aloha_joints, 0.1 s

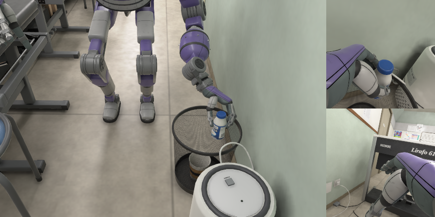R joints 59 58 -12 131 45 -39 46, 588 -159 713, 43 53 -73, 83 9 56, 96, tips 15 -12 123, 21 106 124, 4 106 125, -13 107 122. L joints 17 20 0 102 138 43 -40, 455 376 341, 72 -8 -69, -11 -99 0, 37, tips 16 -20 124, 21 -71 125, 4 -72 126, -12 -66 122. Torso joints 95. Camera 1171 163 1008, -77 1 -64, 0 100 2
[0.293, 0.355, -0.008, 1.777, 2.415, 0.749, -0.690, 0.38, 0.016, -0.020, 0.124, 0.021, -0.071, 0.125, 0.004, -0.072, 0.126, -0.012, -0.066, 0.122, 1.036, 1.015, -0.215, 2.294, 0.785, -0.688, 0.804, 1.00, 0.015, -0.012, 0.123, 0.021, 0.106, 0.124, 0.004, 0.106, 0.125, -0.013, 0.107, 0.122, 0.095]

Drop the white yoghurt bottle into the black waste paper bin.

[0.304, 0.337, -0.009, 1.711, 2.371, 0.707, -0.648, 0.23, 0.015, -0.028, 0.123, 0.021, -0.068, 0.124, 0.004, -0.068, 0.125, -0.012, -0.065, 0.122, 1.036, 1.015, -0.215, 2.294, 0.785, -0.688, 0.804, 1.00, 0.015, -0.012, 0.123, 0.021, 0.106, 0.124, 0.004, 0.106, 0.125, -0.013, 0.107, 0.122, 0.095]
